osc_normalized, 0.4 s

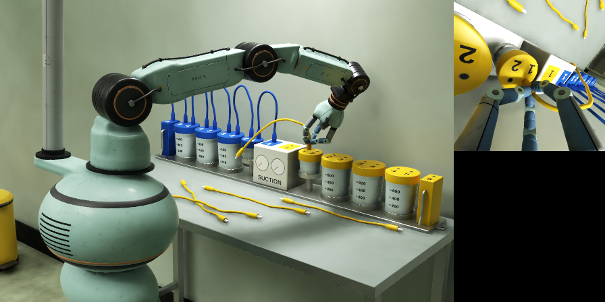R 651 -113 172, -1 54 -84, 9 84 53, 3, tips 0 -5 141, 11 5 146, -9 7 146. Base. Camera -983 -1177 676, 73 63 -27, 66 -75 0

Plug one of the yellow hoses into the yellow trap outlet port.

[0.000, 0.000, 0.000, 0.000, 0.000, 0.000, 0.82, 0.000, 0.000, 0.000, 0.000, 0.000, 0.000, 0.000, 0.000, 0.000, 0.000, 0.000, 0.000]
